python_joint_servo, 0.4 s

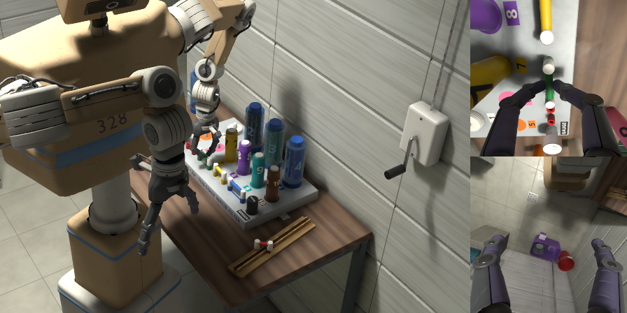R joints 124 21 -103 102 -83 31 79, 367 -180 505, 0 0 -100, 0 100 0, 126, tips 0 -74 146, 0 74 147. L joints -42 74 -63 100 17 -22 147, -77 476 78, 0 0 -100, -32 -95 0, 6, tips 0 13 146, 0 -10 147. Torso joints 699. Base. Camera 1010 -875 1410, -46 64 -61, 79 61 4
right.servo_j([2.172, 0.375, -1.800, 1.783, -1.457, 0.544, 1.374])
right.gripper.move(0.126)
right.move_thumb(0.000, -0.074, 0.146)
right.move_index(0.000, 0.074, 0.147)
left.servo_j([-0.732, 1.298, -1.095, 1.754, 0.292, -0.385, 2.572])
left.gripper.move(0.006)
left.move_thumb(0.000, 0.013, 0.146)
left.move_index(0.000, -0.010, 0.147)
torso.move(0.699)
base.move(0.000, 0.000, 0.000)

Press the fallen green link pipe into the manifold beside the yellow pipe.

right.servo_j([2.171, 0.376, -1.801, 1.783, -1.457, 0.543, 1.374])
left.servo_j([-0.747, 1.330, -1.098, 1.799, 0.309, -0.401, 2.571])
left.gripper.move(0.011)
left.move_thumb(0.000, 0.016, 0.146)
left.move_index(0.000, -0.014, 0.147)
